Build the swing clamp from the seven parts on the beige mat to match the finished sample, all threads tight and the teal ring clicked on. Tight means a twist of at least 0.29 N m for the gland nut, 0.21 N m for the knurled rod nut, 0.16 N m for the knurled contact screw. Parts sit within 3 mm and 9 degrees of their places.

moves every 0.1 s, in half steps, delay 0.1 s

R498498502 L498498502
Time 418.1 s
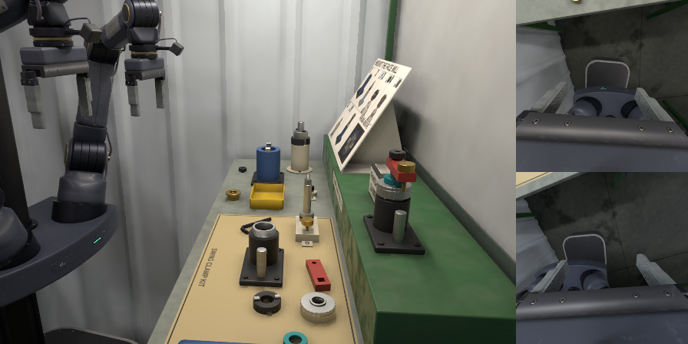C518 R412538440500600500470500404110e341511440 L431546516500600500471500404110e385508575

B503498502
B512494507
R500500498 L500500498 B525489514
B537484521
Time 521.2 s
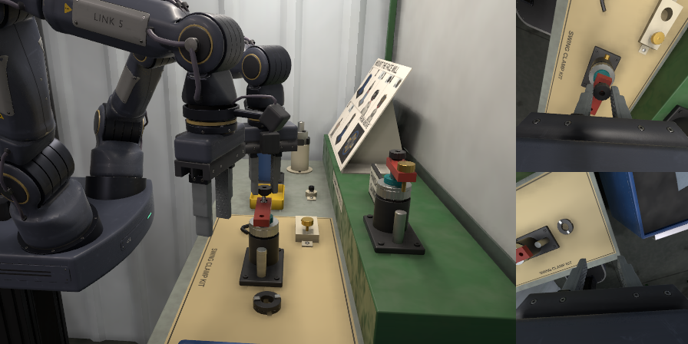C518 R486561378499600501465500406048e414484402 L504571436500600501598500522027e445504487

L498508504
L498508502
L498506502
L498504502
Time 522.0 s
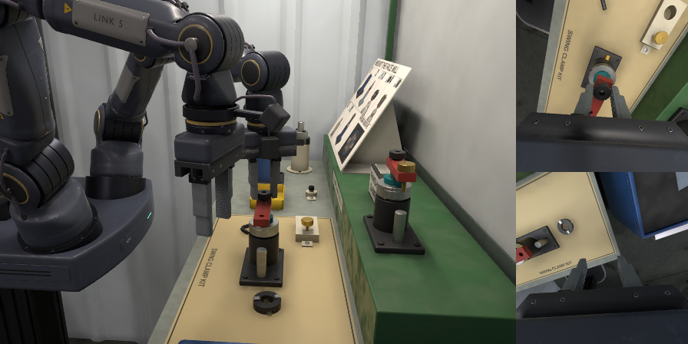C518 R486561378499600501465500406048e414484402 L504573436500600500598500522027e445504487

hold
hold
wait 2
L498498504500544500500
L498498504500590500500
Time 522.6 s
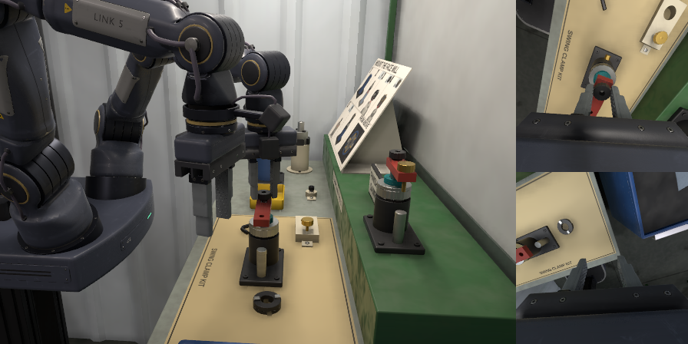C518 R487561378499600501465500406048e414484402 L504573436500600500598500522027e445504487

L500498504500610502500
L498498502500610502500
L498498502498612502500
L498498504498614502500
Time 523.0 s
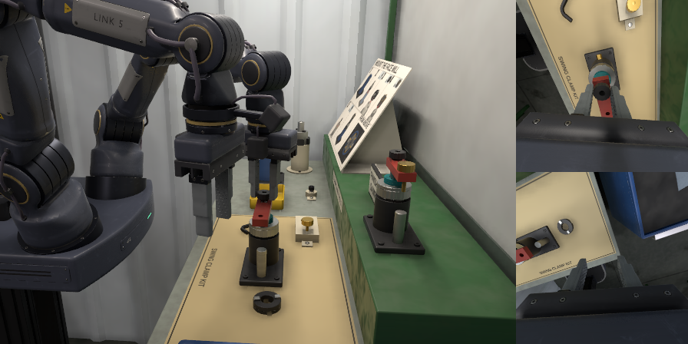C518 R487561378499600501465500406048e414484402 L504573436500600501588500452027e448504490

L498498504498612502500
L498498504500610500500
L498498504500612500500
L498498504500612500500
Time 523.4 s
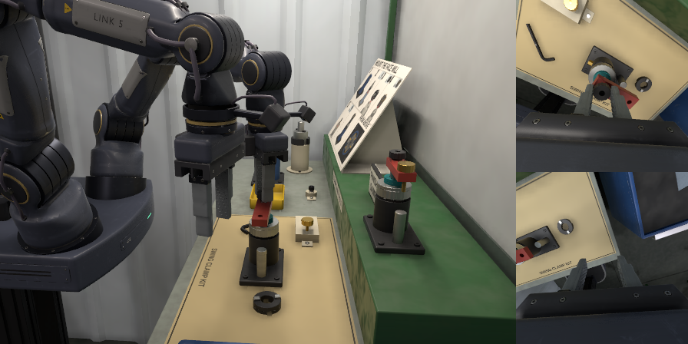C518 R487561378499600501465500406048e414484402 L504573436499600500524500403027e451504494

L498500504500612502500
L498500502500610502500
L500500502500610502500
L498500502498610500500
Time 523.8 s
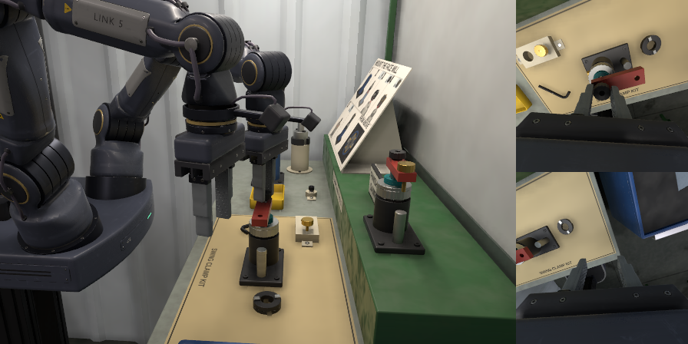C518 R486561378499600501465500406048e414484402 L504573436499600501445500417027e455505496

L498500504498610500500
L498500504498612502500
L498500502500612502500
L498498502500612502500
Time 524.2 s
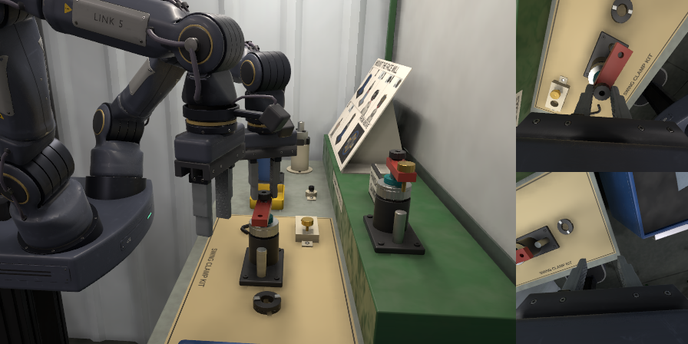C518 R486561378499600501465500406048e414484402 L504573436500600501401500483027e458506499

L498500504498612502500
L498500504498612502500
L498500504500610500500
L498500504500610500500
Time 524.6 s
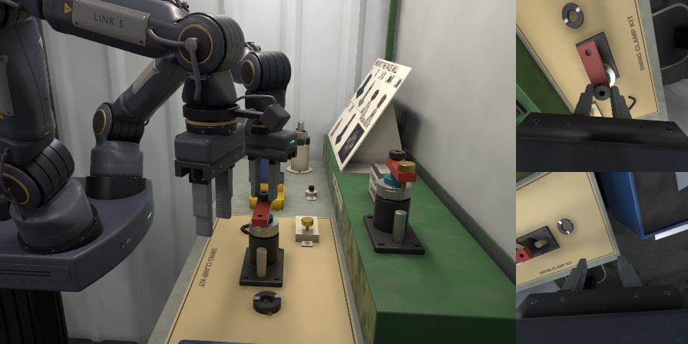C518 R487561378499600501465500406048e414484402 L504573436500600501421499561027e461508502

L498500504500612502500
L498500504500610502500
L498500504500610502500
L498500504500610502500
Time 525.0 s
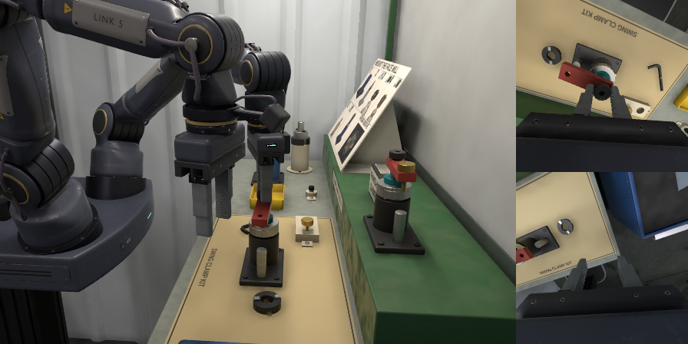C518 R487561378499600501465500406048e414484402 L504573436500600501491499600027e464510504

L498500504498614500500
L498500504498604500515
L498500504500568500511
L498500504500526500500
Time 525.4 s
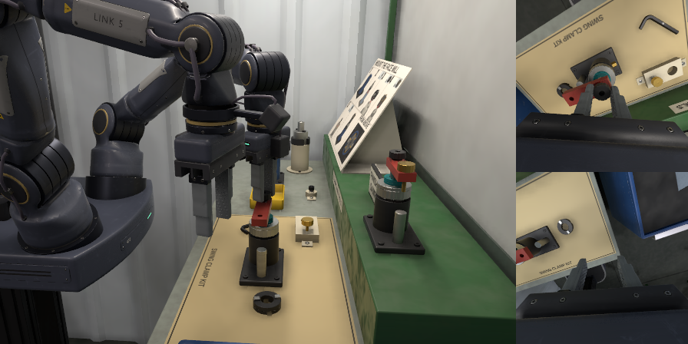C518 R486561378499600501465500406048e414484402 L504573436500600500558500581027e467512506

hold
hold
hold
hold
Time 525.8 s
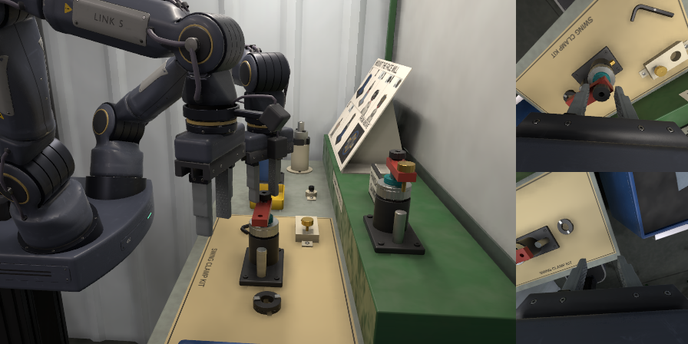C518 R487561378499600500465500406048e414484402 L504574437500600500573500568038e467512506

hold
L500498502500454500500
L500498502500408500500
L498496502500390500500
L498498504500390498500
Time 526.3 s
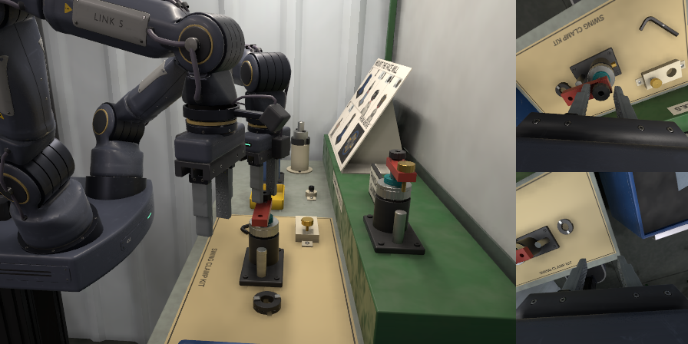C518 R487561378499600501465500406048e414484402 L504574437500600500547500588038e466511505

L498498504500388498500
L496498502500388500500
L498498502500388500500
L498498502500390500500
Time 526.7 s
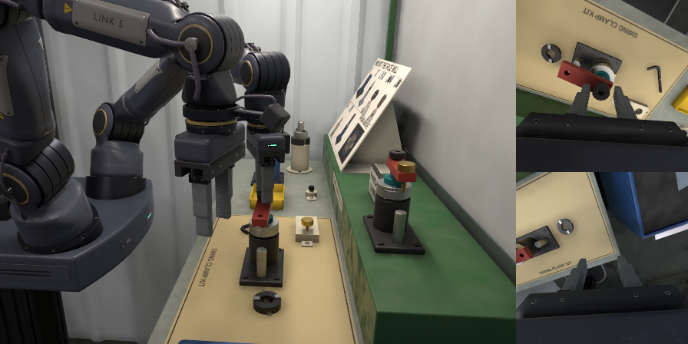C518 R486561378499600501465500406048e414484402 L504573437500600500468500595038e463509503

L498498502500388498500
L498498504502388498500
L498498504502390500500
L498500502500388500500
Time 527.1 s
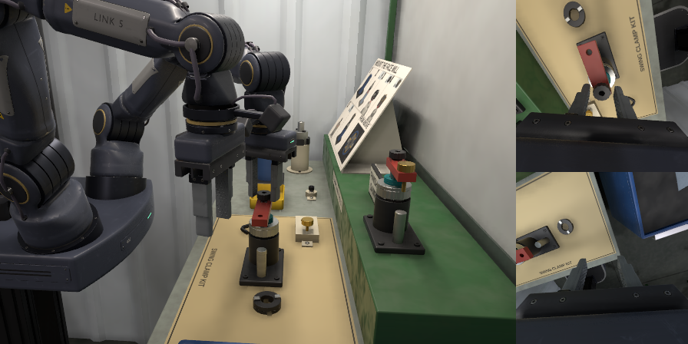C518 R487561378499600500465500406048e414484402 L504573436500600501413500550038e460507501

L498500502500390500500
L498498504500388500500
L498498502500390498500
L498498502500388498500
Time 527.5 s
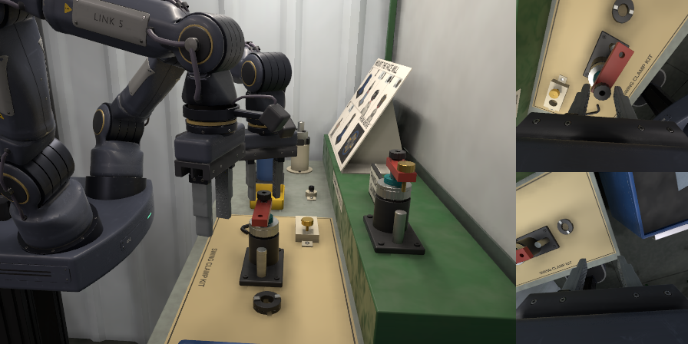C518 R487561378499600501465500406048e414484402 L504574437499600501408500461038e457505498

L498498502500388500500
L500498504500388500500
L498500502500390500500
L498500502500390500500
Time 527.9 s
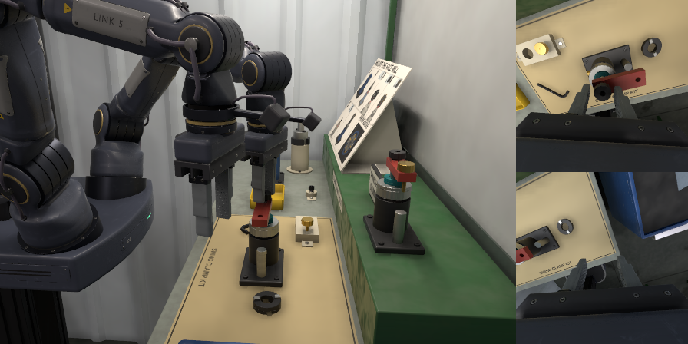C518 R486561378499600501465500406048e414484402 L504573437499600500457500410038e453504495

L498498502500386498500
L498498504502388498500
L498498504500388500500
L500498502500388500500
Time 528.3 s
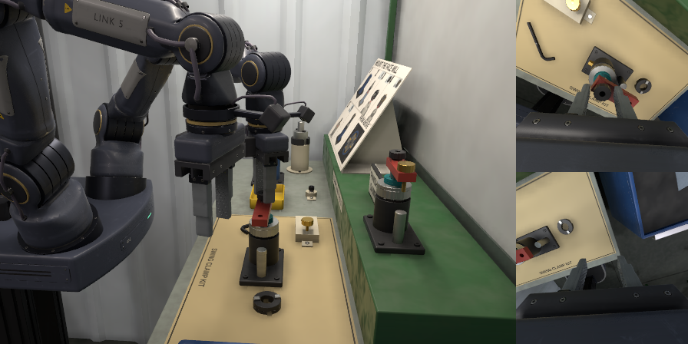C518 R486561378499600500465500406048e414484402 L504574437500600501546501411038e450504492

L500498502500388498500
L498498502500388498500
L498498504500390500500
L498498502500394500500
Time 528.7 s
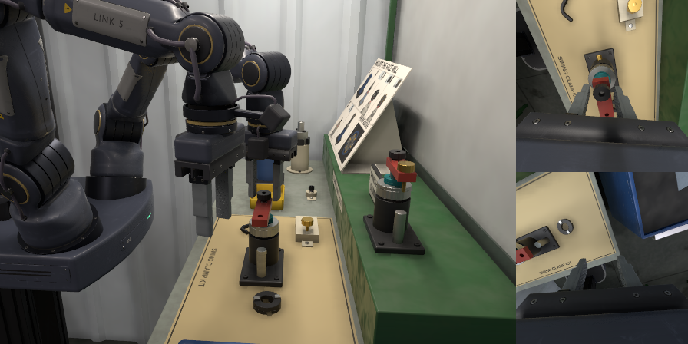C518 R487561378499600501465500406048e414484402 L504573437500600500596500472038e447504489

L498500502500434500500
L498498502500478500500
hold
L498498504500500498462
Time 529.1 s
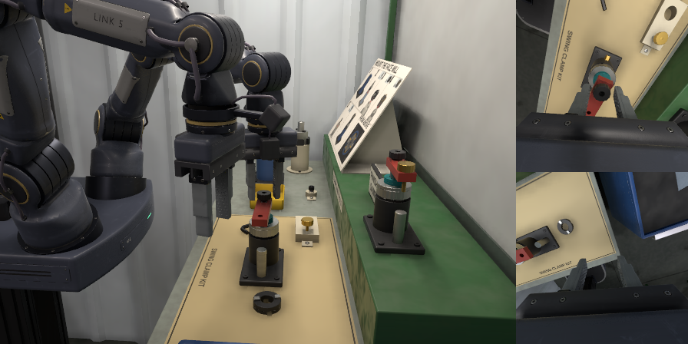C518 R486561378499600501465500406048e414484402 L504574436500600500597500522038e445504487

hold
L498498502
hold
hold
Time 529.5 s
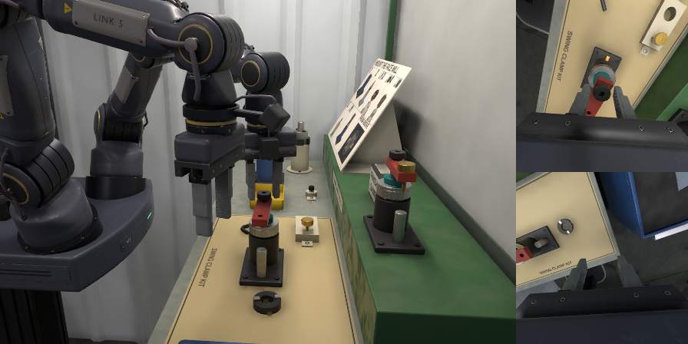C518 R486561378499600501465500406048e414484402 L504573437500600500597500523037e444504487

hold
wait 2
L500498504500546500500
L498500504500592502500
L498500502500610502500
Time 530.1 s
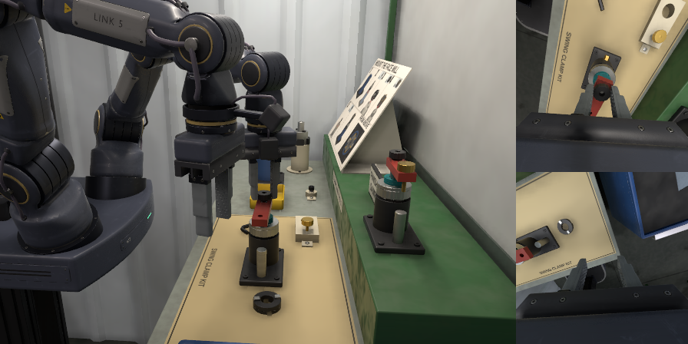C518 R486561378499600501465500406048e414484402 L504573436500600500598500519027e445504487

L498500502500610502500
L498500504498612502500
L498500504498614502500
L498500504500612502500
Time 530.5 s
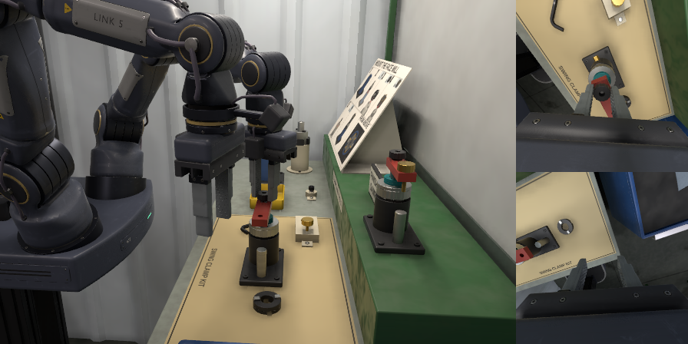C518 R487561378499600501465500406048e414484402 L504574436500600500576500435027e448503491

L498500504500612502500
L498500504500610502500
L498500504500612500500
L498500504500612500500
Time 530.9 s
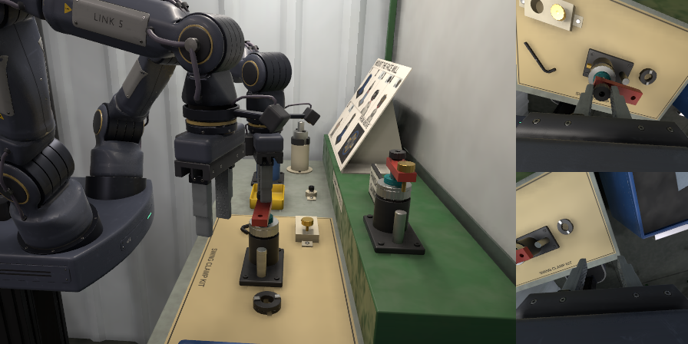C518 R487561378499600501465500406048e414484402 L504574436499600500504500400027e452504494

L498500504500610500500
L498500504500610500500
L497500506500614500500
L497500506500610502500
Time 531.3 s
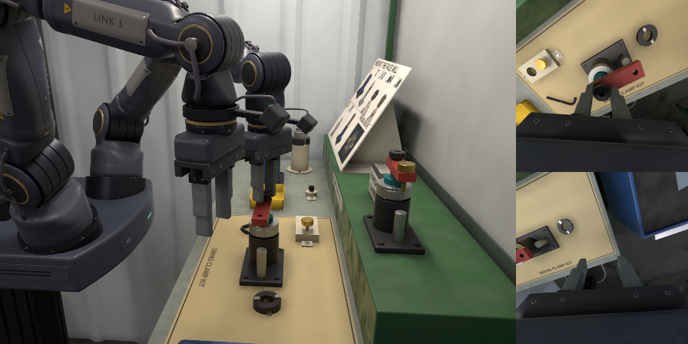C518 R486561378499600501465500406048e414484402 L504574436500600500429500430027e455505497

L497500506500610502500
L497500506500612502500
L499500506500612500500
L500500504500614500500
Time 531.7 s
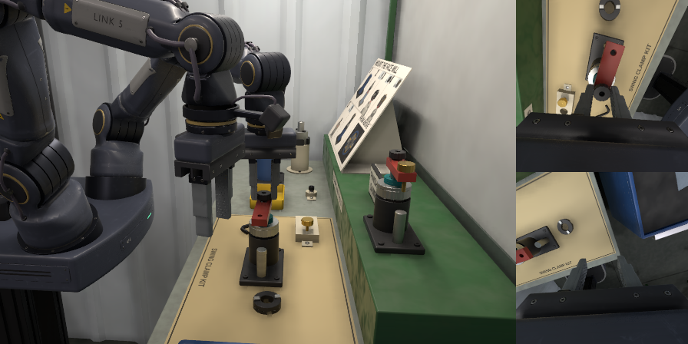C518 R486561378499600501465500406048e414484402 L504574436500600500400500503027e459506500

L500500504500610502500
L500500504500610502500
L499500506500610500500
L499500506500610500500
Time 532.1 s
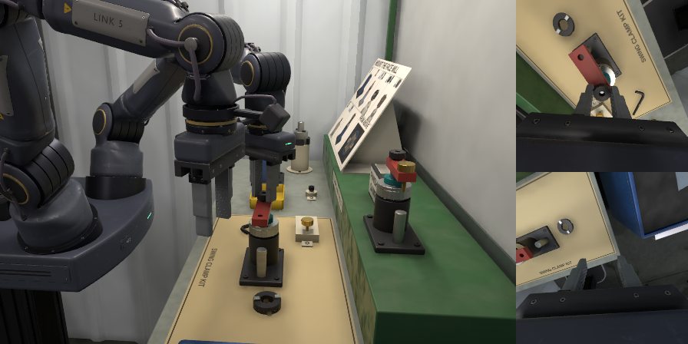C518 R486561378499600501465500406048e414484402 L504574436500600500435500576027e462508502

L500500504500612500500
L500500504500612500500
L500500504500612500500
L500500504500612500500
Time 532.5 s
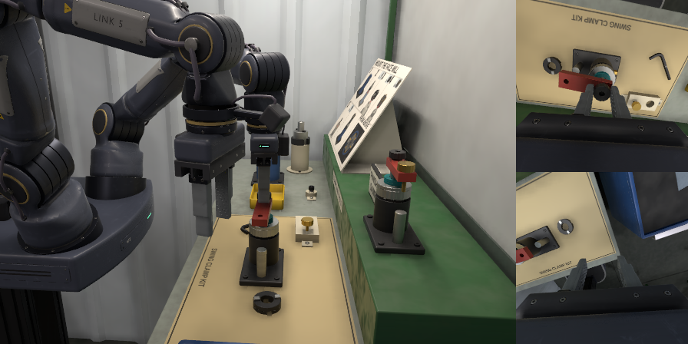C518 R486561378499600501465500406048e414484402 L504574436500600500511500599027e464510504

L500500504500604500514
L500500504500568502511
hold
L500500504500504500500
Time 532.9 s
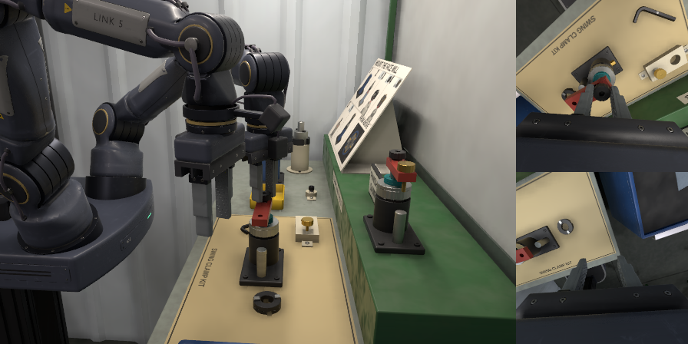C518 R486561378499600501465500406048e414484402 L504574436501600500570499571027e467512506

hold
hold
hold
hold
hold
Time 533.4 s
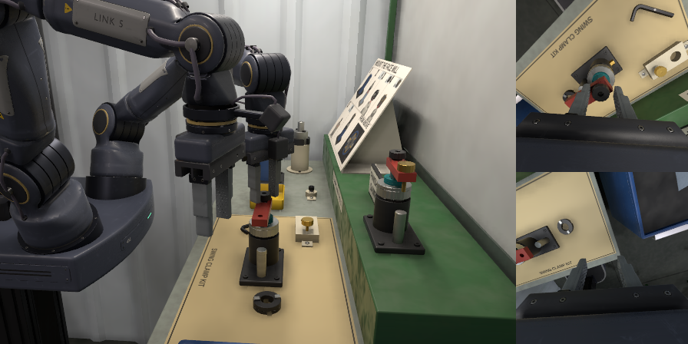C518 R487561378499600501465500406048e414484402 L504574437500600501573500568038e467512506

L498498502500454500500
L498498502500408500500
L496498502500390498500
L498498502500388498500
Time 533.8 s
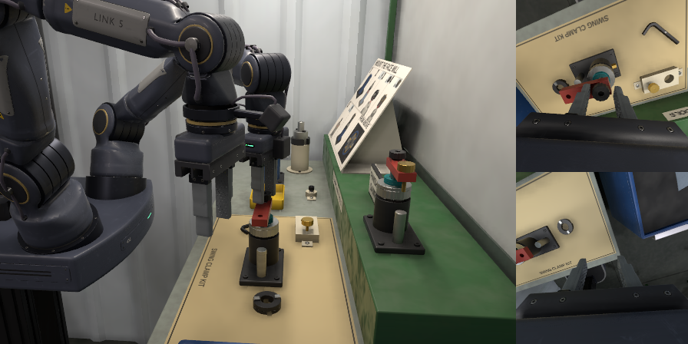C518 R487561378499600501465500406048e414484402 L504574437500600501538500593038e466511505

L498498502500390500500
L498498502500386500500
L498498502500386498500
L498498502500390498500
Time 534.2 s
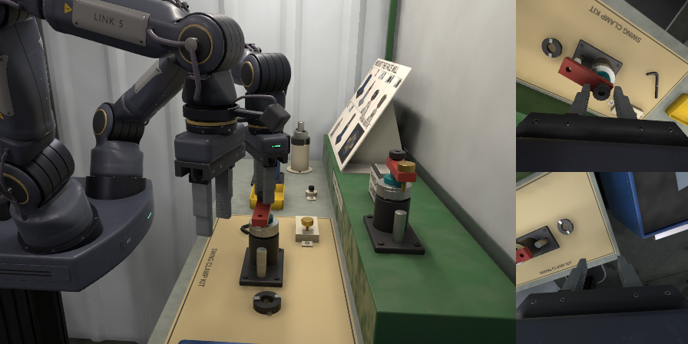C518 R487561378499600501465500406048e414484402 L504574437500600501467499594038e463509503

L498498504500388500500
L498498504500390500500e495498491
L498498502502390500500
L498500502502388500500
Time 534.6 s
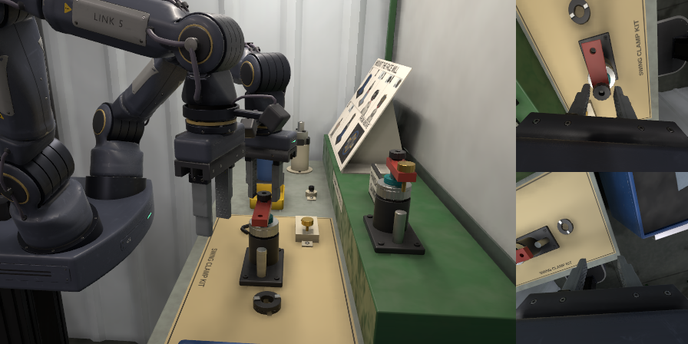C518 R486561378499600501465500406048e414484402 L504574437500600501409500541038e460507501

L498498502500388498500
L498498502500388498500
L498498502500386500500
L498500502500388500500
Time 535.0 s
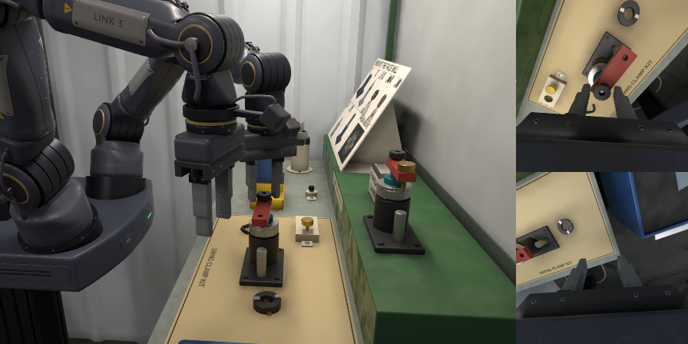C518 R486561378499600500465500406048e414484402 L504574436500600501412500452038e457506499

L500498502500388498500
L498498502500388498500
L498498504500388500500
L498498504500390500500
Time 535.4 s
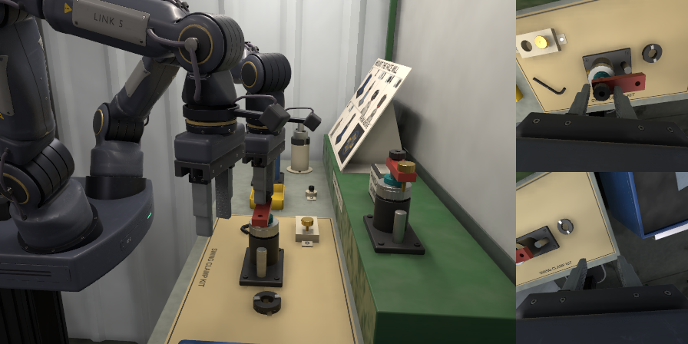C518 R486561378499600501465500406048e414484402 L504574436500600501475500403038e454505496

L498498502500388500500
L498498502500388498500
L498498502500390498500
L498498502500388500500
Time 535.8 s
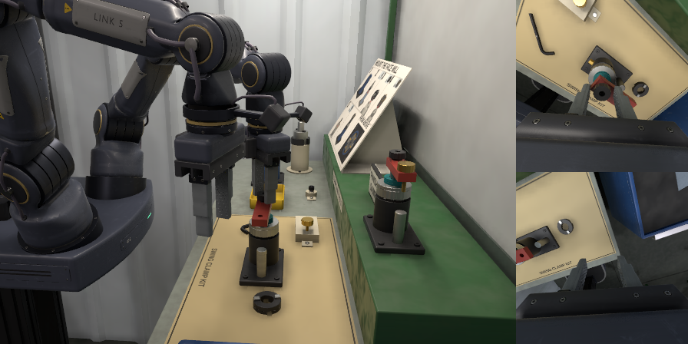C518 R487561378499600501465500406048e414484402 L504574436500600500545500411038e451504493

L500500502500388500500
L498498502500388500500
L498498502500388498500
L498498502500396498500
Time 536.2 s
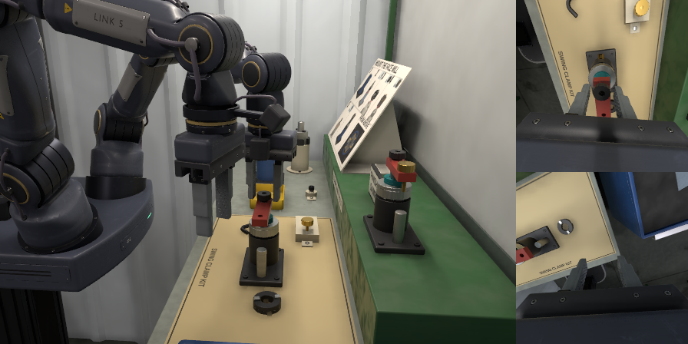C518 R487561378499600501465500406048e414484402 L504574436500600500599500483038e447504489

L498500502500434500500
hold
hold
L498498504500500500462
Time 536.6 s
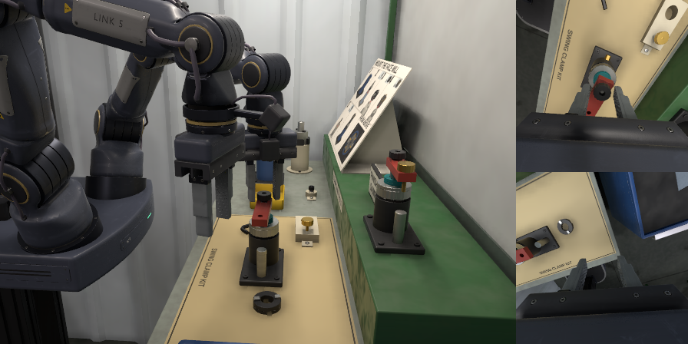C518 R486561378499600501465500406048e414484402 L504574436500600500597500523038e445504487

hold
hold
hold
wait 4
L498498502500546500500
